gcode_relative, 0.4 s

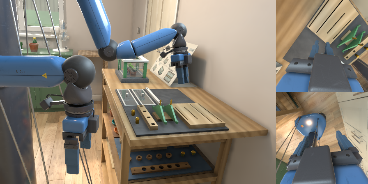R 225 -235 45, 0 0 -100, 0 -100 0, 94. L 555 253 137, 22 -18 -96, -67 -75 -1, 24. Base. Camera 374 -694 393, -2 94 -33, 100 5 8

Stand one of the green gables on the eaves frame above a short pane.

T2 G91 G1 X-30.9 Y-64.9 Z-9.3 A-1.3 B-1.1 C-15.9 S24.3
